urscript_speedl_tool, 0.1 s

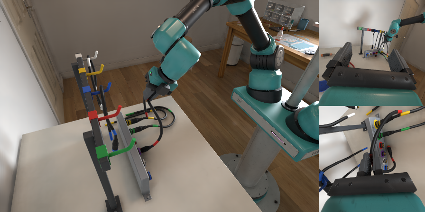R -36 409 538, -58 81 8, 80 54 24, 9. L 463 326 240, -95 -28 15, 16 0 99, 94. Camera 665, 0 65 76, 100 -1 0

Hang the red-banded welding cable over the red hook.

speedl(in_tool([-0.054, -0.157, -0.148, 0.45, -0.03, 0.02]), a=5) # right
rq_move(255) # right
speedl(in_tool([0.000, 0.000, 0.001, 0.00, 0.00, 0.00]), a=5) # left
rq_move(0) # left
